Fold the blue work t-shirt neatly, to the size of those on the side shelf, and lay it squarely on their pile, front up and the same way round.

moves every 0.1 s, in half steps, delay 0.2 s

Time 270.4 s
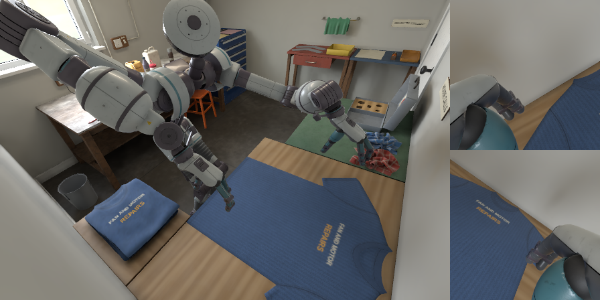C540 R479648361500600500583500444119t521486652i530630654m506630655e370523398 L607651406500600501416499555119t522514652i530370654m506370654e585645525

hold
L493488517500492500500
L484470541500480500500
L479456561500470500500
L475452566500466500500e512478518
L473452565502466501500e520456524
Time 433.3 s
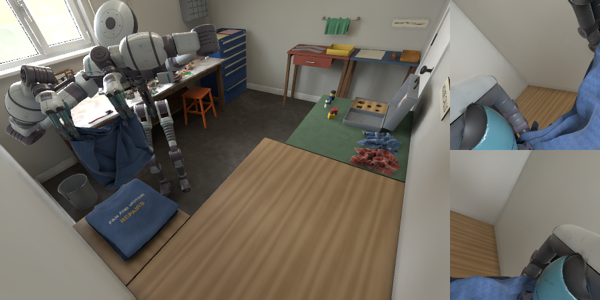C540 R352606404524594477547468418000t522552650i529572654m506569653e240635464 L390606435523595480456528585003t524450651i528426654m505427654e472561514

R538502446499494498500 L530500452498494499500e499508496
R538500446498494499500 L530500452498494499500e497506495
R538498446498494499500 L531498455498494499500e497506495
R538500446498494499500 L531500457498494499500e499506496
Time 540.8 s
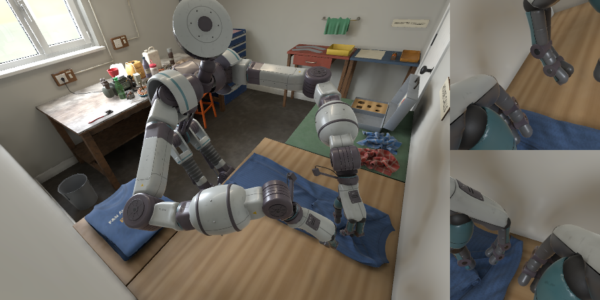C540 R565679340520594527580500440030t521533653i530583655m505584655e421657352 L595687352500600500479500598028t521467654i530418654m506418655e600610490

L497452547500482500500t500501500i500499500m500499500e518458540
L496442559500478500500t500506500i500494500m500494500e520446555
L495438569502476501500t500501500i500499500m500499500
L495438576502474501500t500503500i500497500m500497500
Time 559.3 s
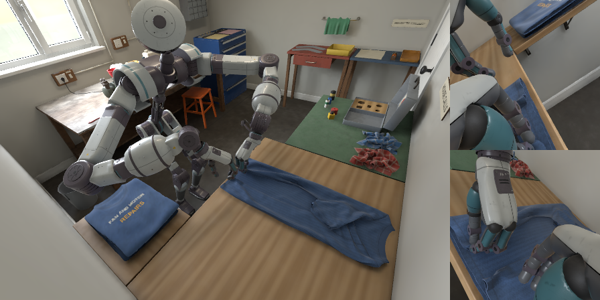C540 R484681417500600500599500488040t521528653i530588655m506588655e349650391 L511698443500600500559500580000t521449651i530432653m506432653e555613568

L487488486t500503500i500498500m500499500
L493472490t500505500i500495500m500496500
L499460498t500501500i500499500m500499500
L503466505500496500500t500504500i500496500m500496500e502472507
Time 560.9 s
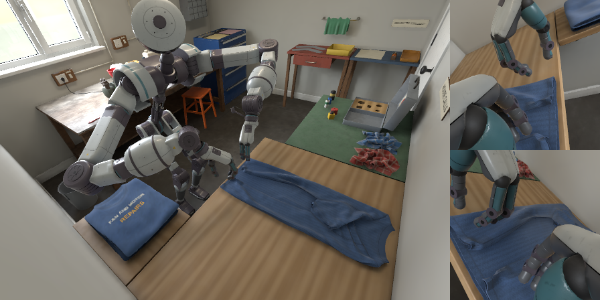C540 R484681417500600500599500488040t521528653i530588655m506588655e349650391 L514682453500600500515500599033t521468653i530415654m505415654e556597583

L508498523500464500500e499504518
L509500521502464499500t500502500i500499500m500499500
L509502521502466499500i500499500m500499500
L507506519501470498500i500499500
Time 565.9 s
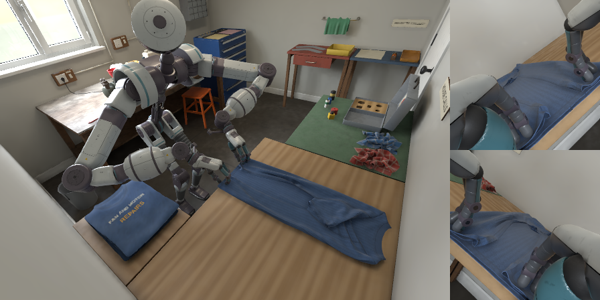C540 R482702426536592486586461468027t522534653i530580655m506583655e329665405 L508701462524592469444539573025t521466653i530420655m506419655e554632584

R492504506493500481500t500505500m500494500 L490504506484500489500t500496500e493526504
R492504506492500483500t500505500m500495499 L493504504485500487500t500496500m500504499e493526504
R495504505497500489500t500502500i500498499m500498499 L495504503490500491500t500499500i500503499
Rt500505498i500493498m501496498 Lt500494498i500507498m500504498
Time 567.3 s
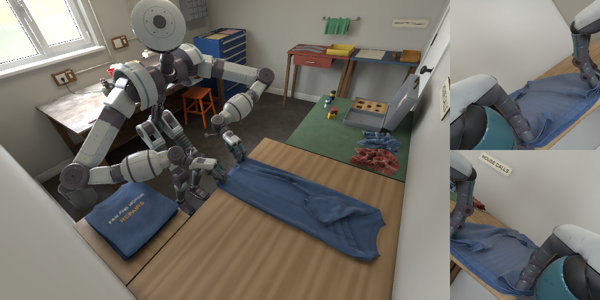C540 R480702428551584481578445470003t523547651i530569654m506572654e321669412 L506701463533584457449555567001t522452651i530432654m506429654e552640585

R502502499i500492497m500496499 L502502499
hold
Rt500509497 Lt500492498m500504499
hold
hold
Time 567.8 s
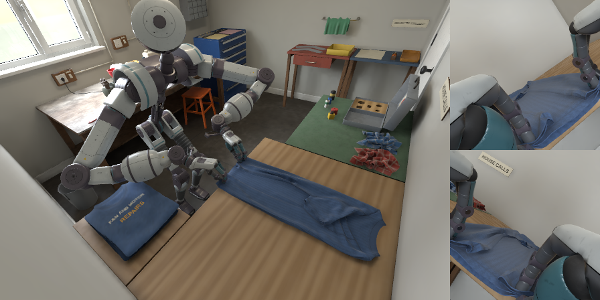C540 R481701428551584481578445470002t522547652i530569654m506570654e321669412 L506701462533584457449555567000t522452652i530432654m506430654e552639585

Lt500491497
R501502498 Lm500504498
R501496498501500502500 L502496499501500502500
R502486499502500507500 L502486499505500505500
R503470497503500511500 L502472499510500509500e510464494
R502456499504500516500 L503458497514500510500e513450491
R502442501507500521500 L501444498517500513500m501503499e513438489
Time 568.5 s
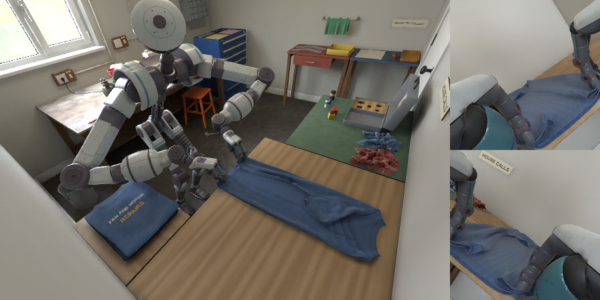C540 R481701428549585482579447470002t522547652i530569654m506570654e322668411 L507700462532585458449553567000t522451652i530432654m505431654e552638586

R500434500509500526500 L500432500520500516500e514428494
R497426503509500526500 L497426503522500517500e513422491
R492424508509500526500 L492424506522500517500i499508498e511422491
R489424511509500526500i500492497 L485424508522500517500e508426488
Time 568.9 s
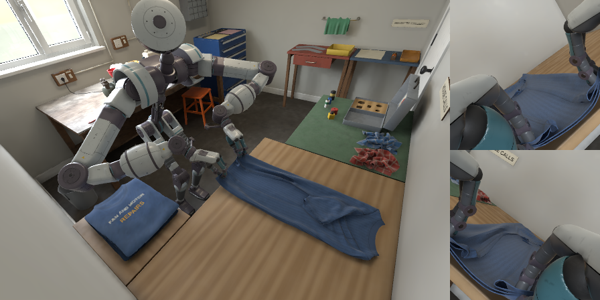C540 R481690428537592486586460468002t522547652i530568654m506570654e329660402 L507689462524592468444540573000t522451652i530433654m506432654e555626584

R487424511509500526500 L485422508522500517500e505428489
R487422511509500526500 L485422508520500516500t501491497m500503499e503428490
R487422511508500525500 L487422509519500514500i500508497e502426492
R487420511508500523500 L487422509519500514500e498432491
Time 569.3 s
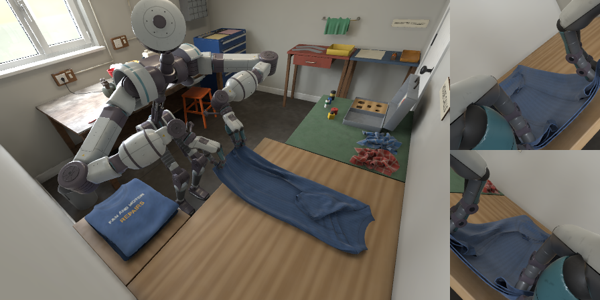C540 R478675430521597492591477465002t522547652i530568654m506570654e340653395 L504674465513598483441522577000t522452652i529434654m506432653e557611582

R489420511508500523500 L485420508519500514500t501490497m500503499e498432493
R490426507507500521500 L488426507517500513500e497440495
R492440508506500516500 L490440506514500510500e496452493
R495452505505500512500 L493454504510500509500m500503499
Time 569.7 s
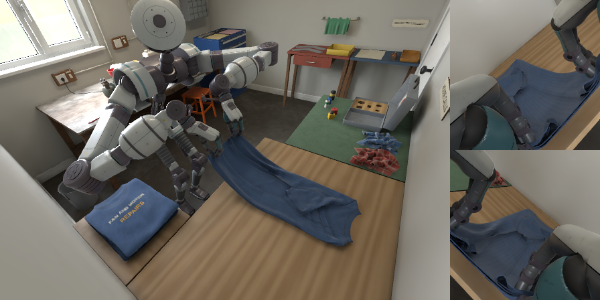C540 R474658432505600498593494465002t522547652i530568654m506570654e353647389 L500658467504600495439506579000t522452652i530434654m506433654e556597580

R497462503504500509500 L495462503507500506500
R498478501 L497480503505500504500
hold
L500500500
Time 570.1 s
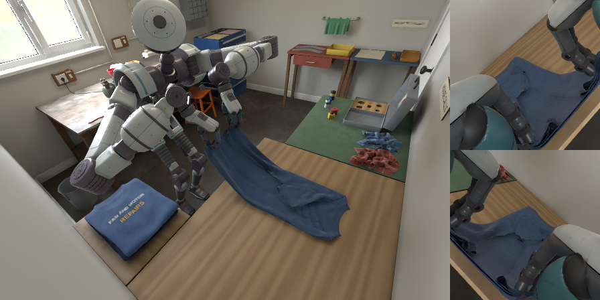C540 R472648434496600502594504465002t522547652i530568654m506570654e362644386 L498647469497600503439496579000t522451652i530434654m506433654e556590580

L500500500
hold
hold
hold
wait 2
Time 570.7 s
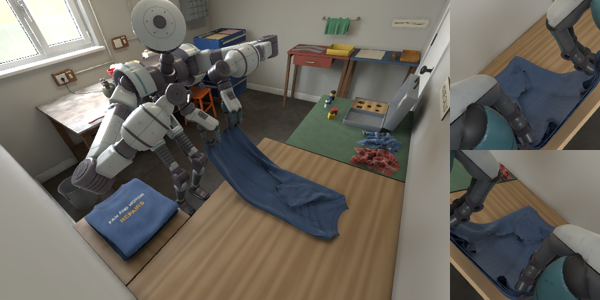C540 R472647434495600502594505465002t522547652i530568654m506570654e363643386 L498646469497600504439495579000t522451652i530434654m506433654e555589580

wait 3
B504500500
B516500500
B531500501
B545500501
B556501501
B562501501
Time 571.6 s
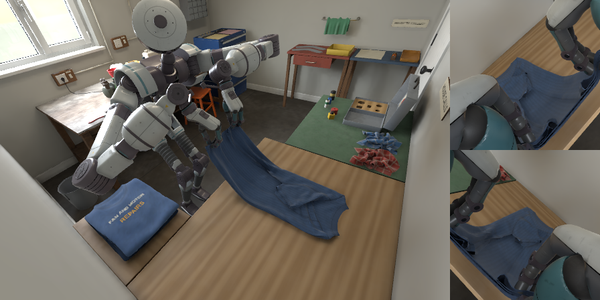C540 R476646432496600501594504465002t522547652i530568654m506570654e368643383 L501645466497600504439496579000t522451652i530434654m506433654e560589576

B562501501
B557500501
B548500500
R495498503 B535500500
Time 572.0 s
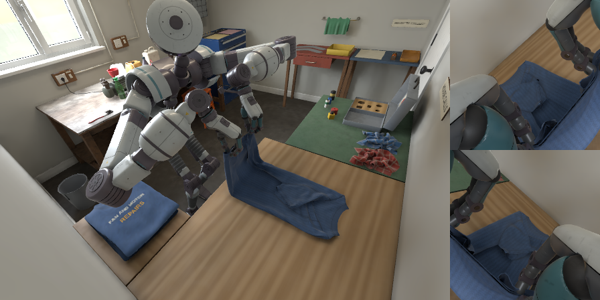C540 R497647416495600502594505465002t522547652i530568654m506570654e388643368 L523646451497600504439495579000t522451652i530434654m506434654e580589562

B520500500
hold
L492494506
hold
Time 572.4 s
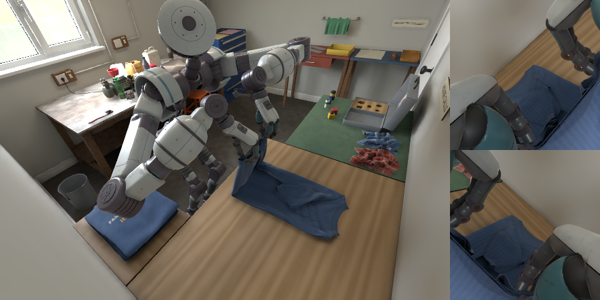C540 R511648406495600502594506466002t522547652i530568654m506570654e401643359 L536647441496600505439494579000t522451652i530434654m506434654e592589553

hold
hold
hold
hold
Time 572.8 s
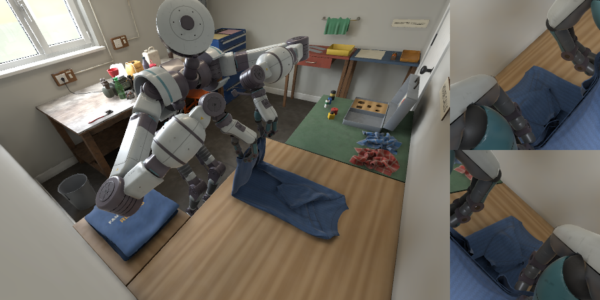C540 R509647408496600502594505465002t522547652i530568654m506570654e401643359 L534646442497600504439495579000t522451652i530434654m506434654e592589553

hold
hold
hold
hold
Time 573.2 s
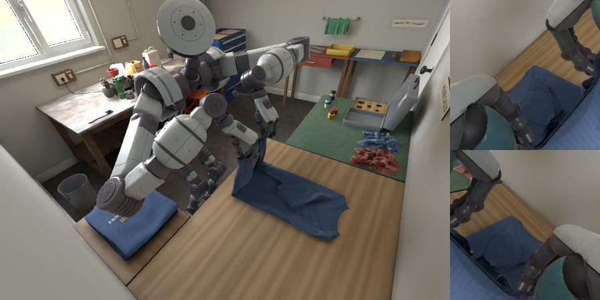C540 R510647407495600502594505465002t522547652i530568654m506570654e401643359 L535646442497600504439495579000t522451652i530434654m506434654e592589553

hold
hold
hold
R510502494 L510502494
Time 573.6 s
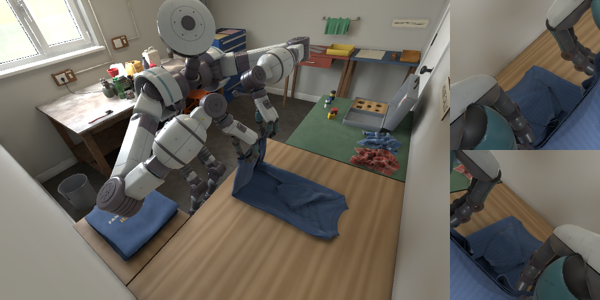C540 R510647407495600502594505465002t522547652i530568654m506570654e401643359 L535646442497600504439495579000t522451652i530434654m506434654e592589553

R520504487 L521504485
R533506478 L534506476500502500500m500503499
R543508473 L544508471
R554512463 L556514464e503510505
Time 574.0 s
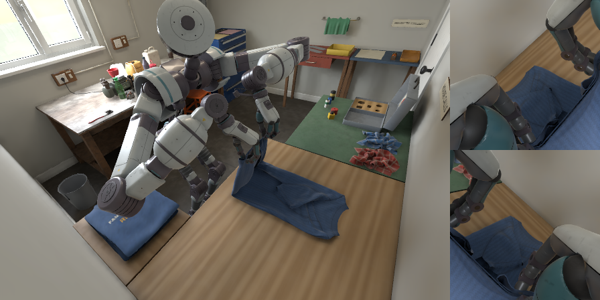C540 R511647406495600502594505465002t522547652i530568654m506570654e402644359 L537646441497600504439495579000t522451652i530434654m506434654e592589553

R562516457 L563518460e501514496
R564522456500498500500 L564520456500502500500t501490497i500509497e502512494
R564526456 L562524457
R564522456 L564522458498502499500
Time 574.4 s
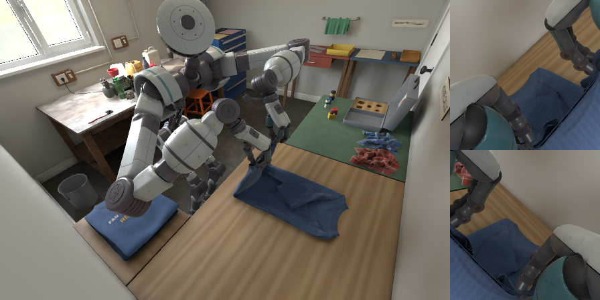C540 R522649399495600502594505466002t522547652i530568654m506570654e408646359 L548649433497600505440494580000t522451652i530434654m506434654e592592553

R561534461500498500500 L561534461t500489497
R559536460 L559538459500502500500e502520486
R559540459499498502500 L558542458m501503499
R558546458499498502500 L558546458501504502500t500489496
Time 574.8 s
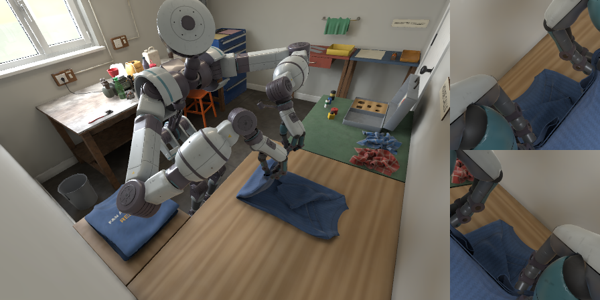C540 R535655390494600503594507467002t522547652i530568654m506570654e416649361 L560654425496600505441493580000t523451652i530434654m506434654e593596550

R557550460499498502500 L557550460i499510496m500504498
R556550462499498502500 L556550462502502501500e499524473
R558548462499498502500e535510508 L555548461502502501500e498520470
R556548462499498502500 L556548462502502501500e497524472
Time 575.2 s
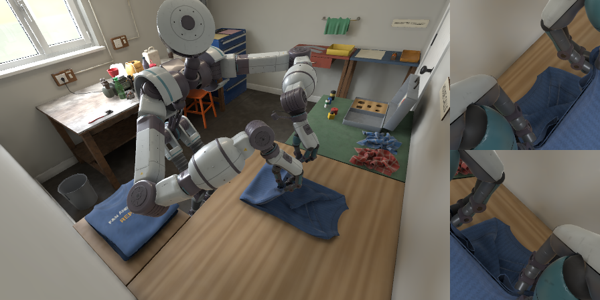C540 R546664381491600503594509469002t522547652i530568654m506570654e423652363 L572664416495600507443491582000t523451652i530434654m506434654e593601545

R555546461499498502500 L555546461501502502500e496526470
R555548461501498502500 L555550461e495526465
R556548462 L555550461502502501500
R555550461499498502500 L555550461502502501500
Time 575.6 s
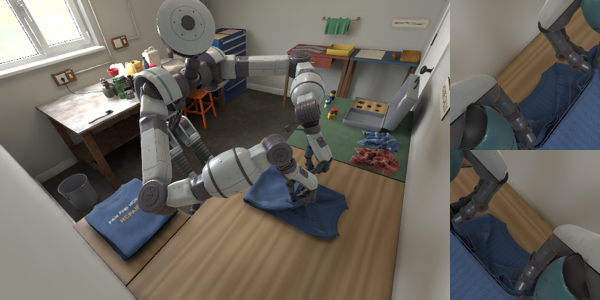C540 R558674373489599504595512470002t522547652i530568654m506570654e431654365 L584673408493599510444488582000t522451652i530434654m505435654e592606539

R554552463499498502500 L553550461502502501500
R554552463499500502500 L552552463502500501500
R552550463499500502500 L550552462502500501500e488524455
R545546467499500502500 L545548467502500501500
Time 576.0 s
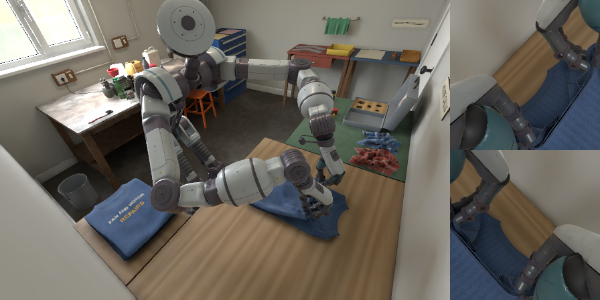C540 R569684365486599505595515472002t522547652i530568654m506570654e441656368 L595684400492599512446485583000t522451652i530434654m505435654e590612530

R536538475499500502500 L537538473
R526530480 L526528480500500500500
R518520486 L518520486
R508510492 L510510493
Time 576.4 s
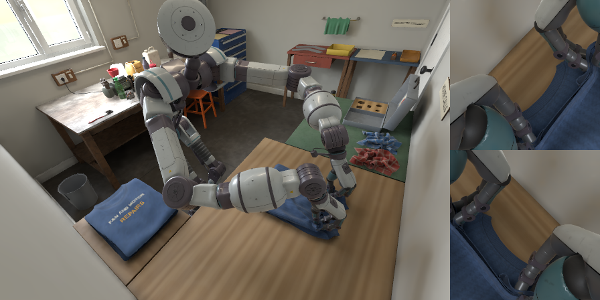C540 R578694359483598506594518472002t522547652i530568654m506570654e450657371 L604693393490598515446483582000t522451652i530434654m505435654e587617521

R502504499
hold
hold
L500502500
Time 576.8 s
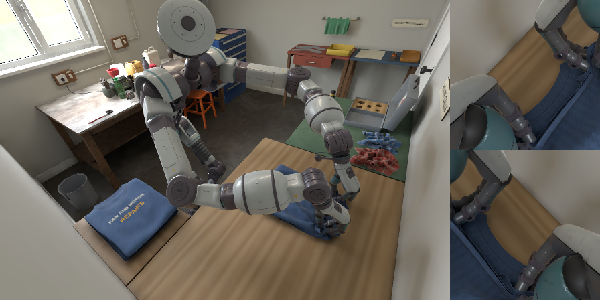C540 R580697357483598505594517472002t522547652i530568654m506570654e453657372 L606696391490598515446482582000t522451652i530434654m505435654e586619519

hold
R505500497 L502502499
R510500493 L508500494
R515500490 L513502491
R518502486 L515504490
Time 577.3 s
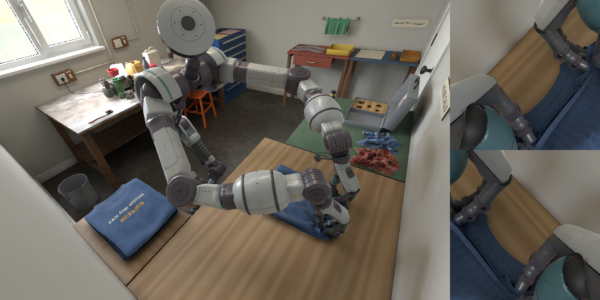C540 R581697357484599505594517472002t522547652i530568654m506570654e453657373 L606696391491599514446483582000t522451652i530434654m505435654e586619519

R516502488t501508498i499493498 L513504489t500490497i499508497m501502499
R512500493t500502500i499499499m500501500 L511500489t500497499i499501499m501498500
R510500494t500496501i500505500m500505500 L511500491t499502501i500497500m500495501
R512500495499500498500t499490501i500511500m500510500 L511500491498500499500t499508501i500491500m500491500
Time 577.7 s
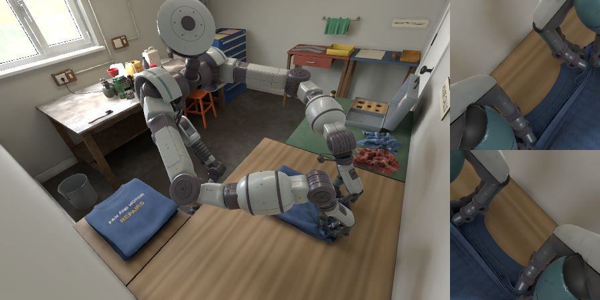C540 R584697354483598505594517472002t522547652i530568654m506570654e456656374 L609696389490598514446483582000t522451652i530434654m505434654e585619516

R512498493497502495500t499494501i500506501m500504501 L513498491495498496500t499505501i500495500m500496500e500494494
R513494489498506493500t500494501i500506501m500504501 L515492490493494494500t499507500i500494500m500495500
R510486488498508491500 L512486493493492494500t500503500i500499500m500499500
R502484492498508493500t500495500i500505500m500506500 L506486500495492496500t500506499i500496500m500496500
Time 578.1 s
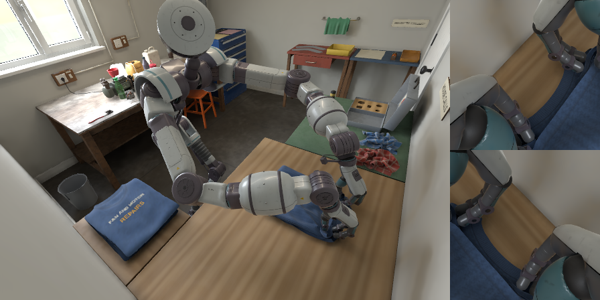C540 R586697353485599505594516471017t521539653i530577654m506577654e458655374 L611696387491599513445484582009t521457653i530427654m506427654e585620514

R497478495497508495500t500499500i500501500m500502500 L505480504495490496500t500502500i500498500m500498500
R495472495497512495500t500496500i500504500m500504500 L504472507495488496500t500504500i500495500m500495500
R492470492498516493500t500498500i500501500m500501500 L503470511495486495500t500502500i500497500m500497500
R488474490496518491500t500495500i500505500m500504500e475498487 L501472517493482494500t500505500i500494500m500494500
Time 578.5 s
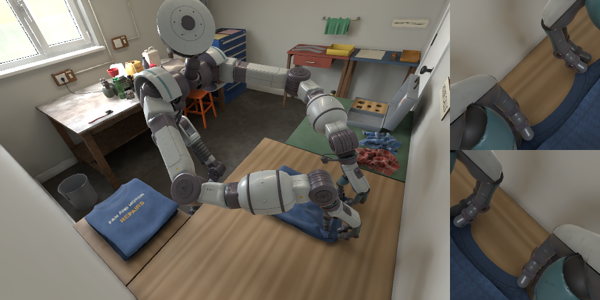C540 R587694351490599504593511466025t521535653i530581655m506581655e457655374 L613693386493599508440489579018t521462653i530424654m506424654e585618516

R486480492496518491500t500498500i500501500m500501500 L499482518493482494500t500502500i500497500m500497500
R485488494496516493500t500496500i500504500m500504500 L497492520493484494500t500505500i500495500m500495500
R488498497498512493500t500499500i500501500m500502500 L496498515495486495500t500502500i500498500m500498500
R491504495497510495500t500495500i500505500m500505500 L496502513497490495500t501505500i500495500m500495500e504494514
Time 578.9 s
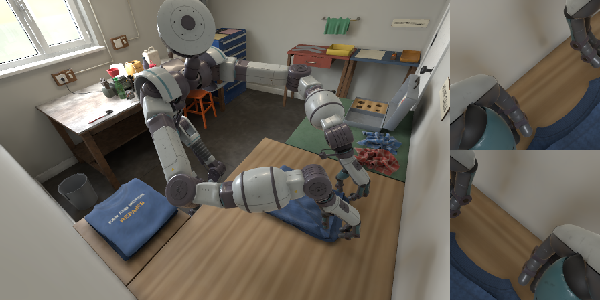C540 R585688349496600502589504454032t521532653i530584655m506584655e452655372 L614688389497600503431495572027t521466653i530418654m506418654e588615521

R493504496t500493500i500507500m500507500 L497502510499494498500t501507500i500493500m500493500e503494505
Rt500490500i500510500m500509500 Lt500510500i500490500m500490500
Rm500507500 Lt500510500i500491500m500491500
hold
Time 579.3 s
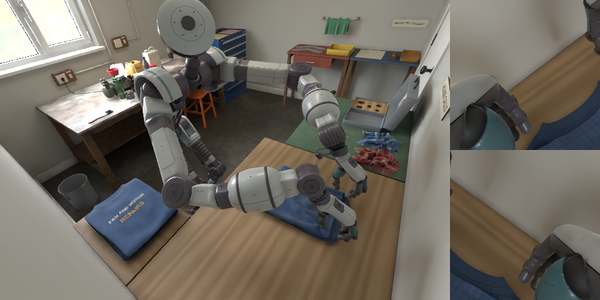C540 R584688349500600501585500448042t521527653i530589655m506589655e449657371 L613687392500600500425500566038t521471653i530413654m506413654e589614525

Lt500503500
R500502500 L500502500
R499510502501500502500 L501510498501500502500
R499520502503500505500 L502520499503500505500
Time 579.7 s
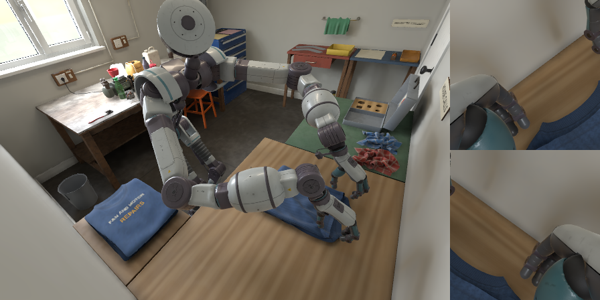C540 R584688349500600500585500448056t521520653i530596655m506596655e449657371 L613687392500600500425500566056t521480653i530404654m506404654e589614524

R499530504504500507500 L505530497505500505500
R497536503504500507500 L507534498507500506500
R499532504504500507500 L505530497507500506500
R499524502 L503522497
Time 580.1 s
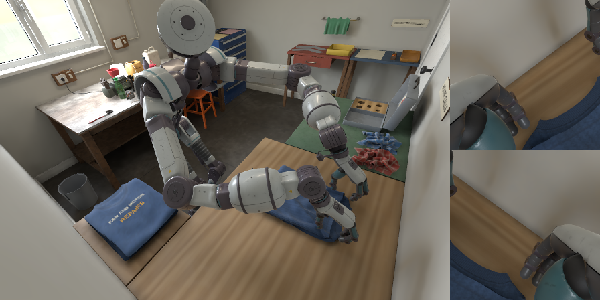C540 R583692349497600502585504448056t521520653i530596655m506596655e450658372 L614691392497600502425497566056t521480653i530404654m506404654e588616523

R499518502 L501518498501500502500
R499516502 L500516500
R500514500 L500512500e499500496
R500512500 L500512500
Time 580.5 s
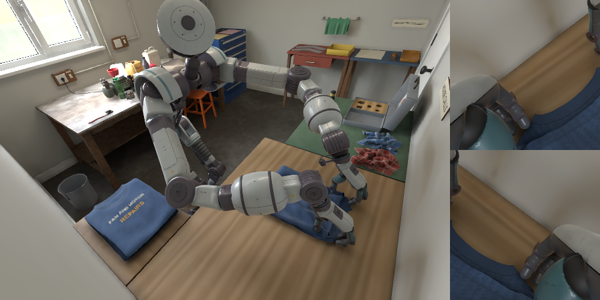C540 R583697350494600504585508448056t521520653i530596655m506596655e451659373 L614696391494600505425492566056t521480653i530404654m506404654e587619520

R500510500t501500500 L502510501
R500508500 L501510502
hold
hold
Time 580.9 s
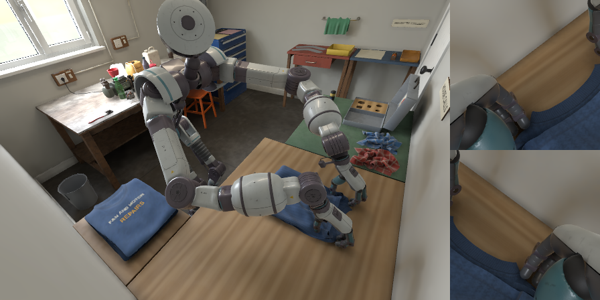C540 R583699350494600504585508448056t521520653i530596655m506596655e451660373 L614698391494600505425492566056t521480653i530404654m506404654e587619519

R502506499t501500500i500498500m500499500 L502508499t500499500
R505506497t501503500i500497500 L503508497t500497500i500504500m500504500
R505506497t501508499i500494499m500497499 L505508497t500496500i500502500m500501500
R505506495500500500500t501515498i500491498m500495498 L505508497500500500500t501490499i500504500m500502500
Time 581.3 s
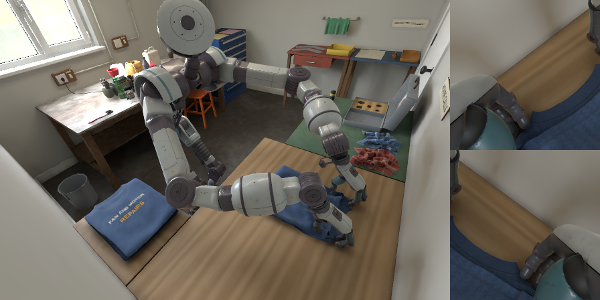C540 R583699350493600504585508448056t521520653i530595655m506596655e451660374 L614698391494600505425492566056t521480653i530404654m506404654e586619519

R505506495t501516498i500492499m500495499 L505508495t501484498i500507499m500503499
R507506496t501513498i500494499m500495499 L505508495500500500500t501484498i500507499m500504499
R507506496500500500500t501510499i500495500m500495500 L505508495t501486498i500507499m500504499
R505506495t501508499i500495499m500496500 L507508496502500501500t501489499i500505500m500504500
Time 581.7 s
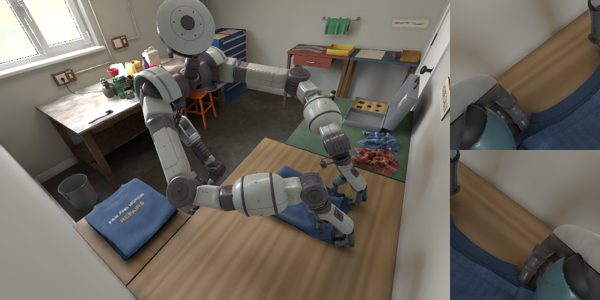C540 R584699349493600505585508448037t521531652i530586654m506591653e452660374 L615698391493600506425491566044t522473652i530411654m506408654e586620519

R505504495501502502500t501508499i500495499m500496500 L508508494t500490499i500505500m500504500
R506506493t501508499i500495500m500496500 Lt500491499i500504500m500504500
R508506494i500496500m500496500 L505508495500500500500t500490498i500505499m500505500
R505504495500500500500t500507499i500496500m500496500 L507508496t501490498i500505499m500505500
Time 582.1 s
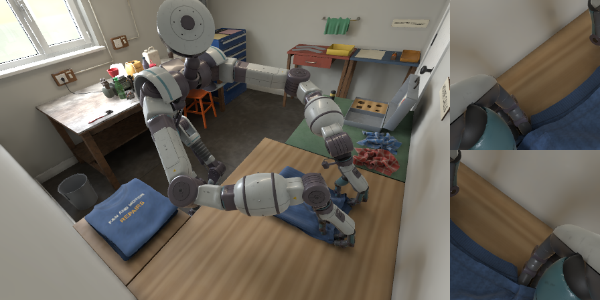C540 R584699349492600506585510448025t522537651i530581653m506585653e453659374 L616698390492599507426490566031t522465652i530417654m506412653e586620517

Rt500505499m500497500 Li500505499
R503504497t500502500i500499500 L502508499500500500500m500503500
Rt499499501i500501501 Lt500495499i500501500
Rt499498501i500502501m500499501 L502508499t500497500i500500501m500501500
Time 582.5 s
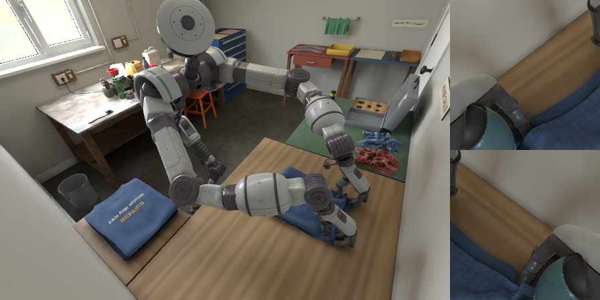C540 R585699348492599506585510448017t522541651i530577653m506581653e455659375 L616698390492599507426489566022t522462652i530421653m506417653e585620516

Rt499498501 Lt500499500i500499501
Lt500499500
Lt500499500
Rt499500500i500499500m500499500 Lt500498500
R501506498t500504499i500497499m500497499 Lt501493499i500503499m500502500
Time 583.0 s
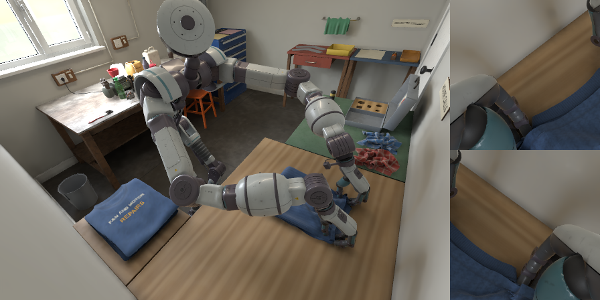C540 R585699348492599506585510448019t522540652i530579654m506580654e455659375 L616698389492599507426489566023t522463652i530420654m506418653e585620516

Rt500506499i500495499 Lt501489497i500506498m500503499
Rm500497499 Lt501489497
Rt500507498i500496499 Lt501489497i500505499m500503499
R503506497t501509498i500495499m500497500 Lm500502500
Ri500495499 L502508499
R503506497t501508498m500497499 Li500503499m500501500
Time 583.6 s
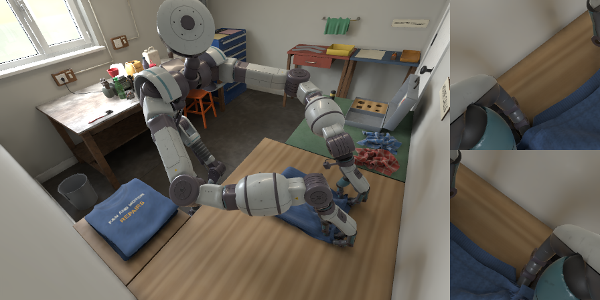C540 R585699348492599506585510448013t522542652i530575653m506577653e455659375 L616698390492599507426489566015t522458651i530424653m506421653e585620516

Rt500508498i500495499m500497499 L502510499t501493499
Lm500502500
Rm500498500 Li499503500
R501508496t501508498i499495499m500498500 Lt501492498i499504500m500502500
Rm500497500 Lm500502500
Rt501509497 Lt501491498i500505499m500502500
